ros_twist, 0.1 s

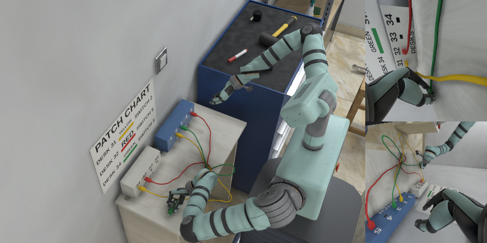R 489 -250 1031, 73 4 -68, -4 100 2, 16, tips 12 20 104, 13 59 105, 5 37 62. L 448 211 813, -1 74 -68, -100 -1 0, 3, tips 12 -28 105, 13 -51 106, 5 -37 56. Camera 8 892 2310, 32 -57 -76, -88 -48 -1

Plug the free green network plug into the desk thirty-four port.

right_twist: {linear: {x: 0.000, y: 0.000, z: 0.000}, angular: {x: 0.00, y: 0.00, z: 0.00}}
right_gripper: {position: 0.016}
right_thumb: {thumb_x: 0.000, thumb_y: 0.000, thumb_z: 0.000}
right_index: {index_x: 0.000, index_y: 0.000, index_z: 0.000}
right_middle: {middle_x: 0.000, middle_y: 0.000, middle_z: 0.000}
left_twist: {linear: {x: -0.020, y: 0.005, z: 0.056}, angular: {x: 0.03, y: 0.02, z: -0.56}}
left_gripper: {position: 0.000}
left_thumb: {thumb_x: 0.000, thumb_y: 0.000, thumb_z: 0.000}
left_index: {index_x: 0.000, index_y: 0.000, index_z: 0.000}
left_middle: {middle_x: 0.000, middle_y: 0.000, middle_z: 0.000}
